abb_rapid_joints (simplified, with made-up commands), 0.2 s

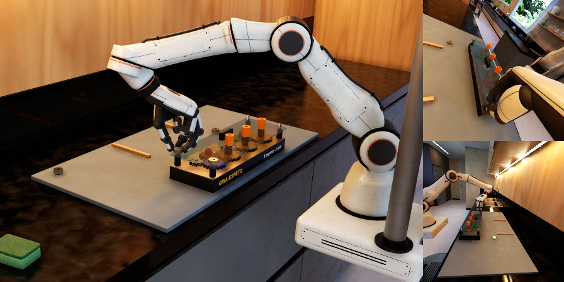R joints -29 38 69 -71 141 102, 563 188 114, -2 -5 -100, -61 -79 5, 10, tips 23 50 175, 33 75 177, 9 88 178, -14 58 82, -31 58 74. Torso joints 526. Base. Camera -363 1471 736, 50 -79 -36, -83 -55 5
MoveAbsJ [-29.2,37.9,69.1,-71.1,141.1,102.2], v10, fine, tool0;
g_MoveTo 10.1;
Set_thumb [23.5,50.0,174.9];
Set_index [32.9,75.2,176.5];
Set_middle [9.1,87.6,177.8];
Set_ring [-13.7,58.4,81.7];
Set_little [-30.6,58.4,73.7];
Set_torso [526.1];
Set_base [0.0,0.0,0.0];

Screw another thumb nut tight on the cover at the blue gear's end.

MoveAbsJ [-23.6,43.0,61.0,-68.6,156.6,111.0], v200, fine, tool0;
g_MoveTo 0.1;
Set_thumb [25.4,79.7,163.6];
Set_index [30.1,63.5,172.0];
Set_middle [8.2,68.7,169.0];
Set_ring [-13.8,58.8,80.3];
Set_little [-30.5,59.2,72.5];
Set_base [-0.1,-0.2,0.0];
